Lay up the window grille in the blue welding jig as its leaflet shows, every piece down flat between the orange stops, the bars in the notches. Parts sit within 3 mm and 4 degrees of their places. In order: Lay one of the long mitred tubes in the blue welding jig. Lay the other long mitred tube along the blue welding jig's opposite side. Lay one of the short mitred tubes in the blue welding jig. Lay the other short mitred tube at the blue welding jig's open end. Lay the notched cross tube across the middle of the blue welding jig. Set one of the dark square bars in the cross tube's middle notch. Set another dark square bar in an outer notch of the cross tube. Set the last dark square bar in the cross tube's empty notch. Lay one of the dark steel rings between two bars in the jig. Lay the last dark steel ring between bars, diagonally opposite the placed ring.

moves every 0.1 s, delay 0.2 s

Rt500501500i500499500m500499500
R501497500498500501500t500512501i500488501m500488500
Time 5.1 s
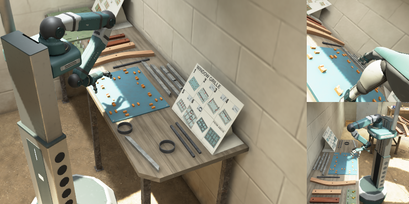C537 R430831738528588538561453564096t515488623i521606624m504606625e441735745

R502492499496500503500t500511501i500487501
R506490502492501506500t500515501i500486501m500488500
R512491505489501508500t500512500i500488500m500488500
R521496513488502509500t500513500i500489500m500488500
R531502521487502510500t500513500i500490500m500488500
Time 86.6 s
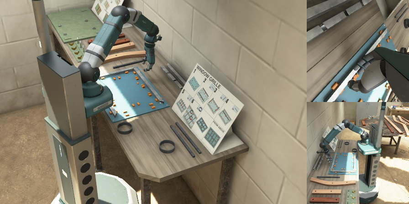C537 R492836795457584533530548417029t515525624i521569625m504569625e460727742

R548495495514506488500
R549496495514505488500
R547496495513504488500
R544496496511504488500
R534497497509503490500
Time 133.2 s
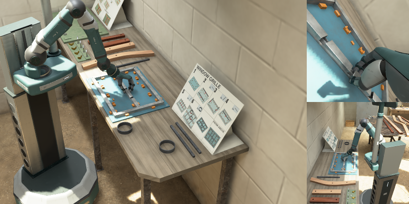C537 R463852751512598482589498545014t516533624i521562625m505562626e405717738

hold
R500499498
hold
R500499498
hold
hold
R500499500
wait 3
R500501499t502516495i499491497m500494498
Rt499500500i500499500m500499500
Rt500498500i500502500m500502500
Rt500496500i500504500m500504500
Rt500493500i500507500m500507499
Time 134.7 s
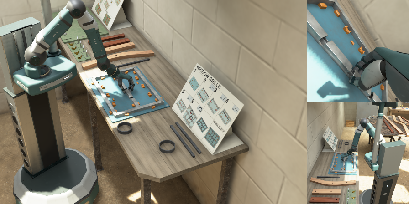C537 R463852751512598482589498545016t516532624i521563626m505563627e405717738

Rt500493500i500507500
Rt499496500i500503500
Rm499501500
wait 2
R499500501m500499500
hold
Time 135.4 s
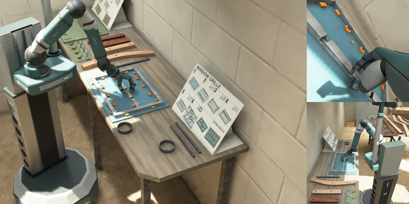C537 R463852751512598482589498545030t515524624i521569625m504570626e405717738

hold
hold
R500495500
R500489500
R500487500
R499489500
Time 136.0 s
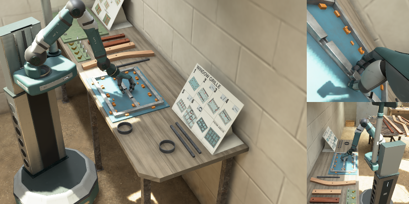C537 R463850751512598482589498545030t515524624i521569625m504569626e403715738

hold
R500498500
hold
hold
hold
Rt500496501i500505501m500496497
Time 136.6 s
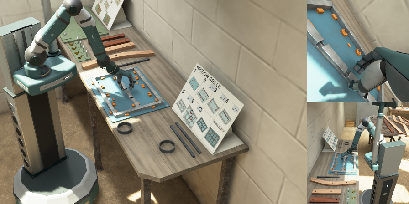C537 R463847751512598482589498545030t515524624i521569625m504569626e401713738

Rt500485502i498517502m501483486
Rt500473501i496529500m501475467
Rt501469498i495529497m501481461
Rt500476496i496521496m501491464
Rt500487497m501498482
Rm501498493
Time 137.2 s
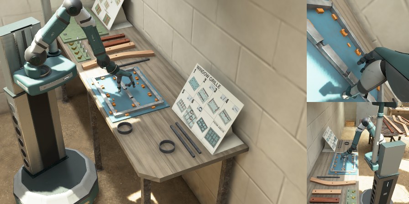C537 R463847751512598482589498545060t515497625i517599625m505544589e401713738

Rm500500496
hold
hold
R498492505500498500500t500508502i499492502
R496485512499495499500t500516502i499482502
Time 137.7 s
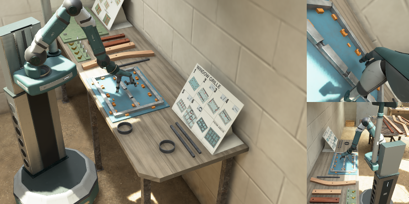C537 R463847751512598482589498545072t515488623i515606623m506543575e401713738

R492485525498490498500t500516501
R489489536497487498500t500511500i500488500
R488493544497484498500t500508500i501490500
R487495547497483497500t500512500i500489500
R486496549497482496500t500512500i500488500
